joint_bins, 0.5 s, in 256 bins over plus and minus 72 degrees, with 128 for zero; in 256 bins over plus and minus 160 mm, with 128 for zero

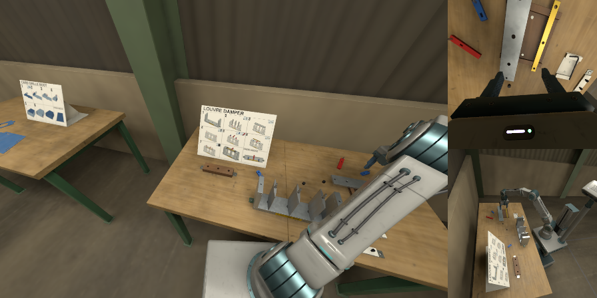R joints 57 41 6 73 -4 67 32, 424 -490 150, 0 1 -100, -99 -12 0, 76. Torso joints 464. Base. Camera 5 153 680, 72 3 -69, 4 -100 0

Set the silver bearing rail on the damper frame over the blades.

127 151 125 100 129 133 154 185 128 128 128 128
